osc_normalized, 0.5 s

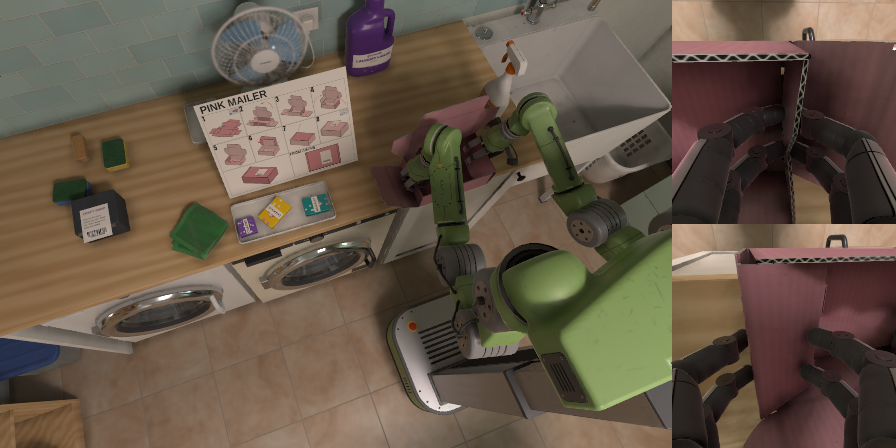R 516 -90 975, 18 20 -96, -3 98 20, 46, tips 18 -34 147, 18 28 146, -18 22 145, -18 -35 146. L 510 111 930, 9 6 -99, 3 100 7, 0, tips 19 8 145, 18 -6 145, -18 -4 146, -18 9 146. Base. Camera 64 549 2021, 34 -14 -93, -34 -94 2

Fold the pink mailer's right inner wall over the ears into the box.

[-0.006, -0.007, -0.018, 0.275, -0.024, 0.072, 0.20, 0.000, -0.038, 0.008, 0.000, 0.022, 0.008, 0.000, 0.021, 0.008, 0.000, -0.047, 0.009, 0.000, 0.000, 0.000, 0.000, 0.000, 0.000, 0.99, 0.000, 0.000, 0.000, 0.000, -0.006, -0.002, 0.000, 0.000, 0.000, 0.000, 0.000, 0.000, 0.000, 0.000, 0.000]
